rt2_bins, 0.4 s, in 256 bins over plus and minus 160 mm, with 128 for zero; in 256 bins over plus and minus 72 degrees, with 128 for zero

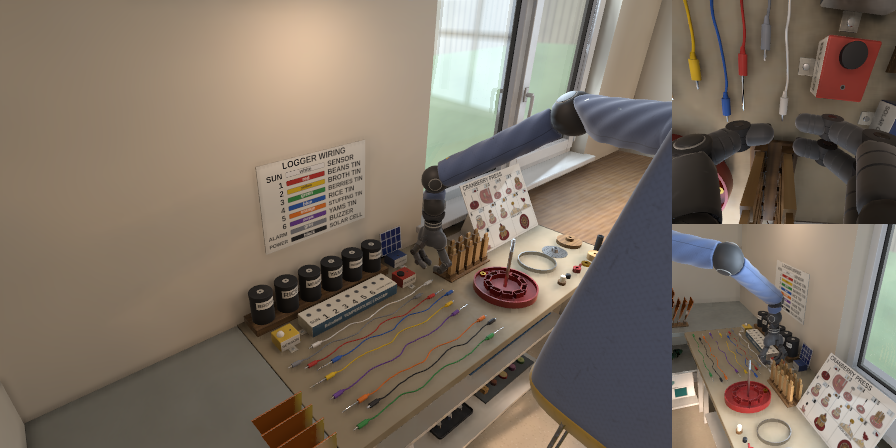R 855 -309 65, 1 -6 -100, 99 15 0, 22, tips 0 -23 159, 15 21 160, -15 21 160. Base. Camera -91 650 937, 76 -45 -46, -52 -85 -3

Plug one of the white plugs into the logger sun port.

0 126 131 95 131 129 116 230 128 130 127 128 127 127 128 127 127 128 128 128
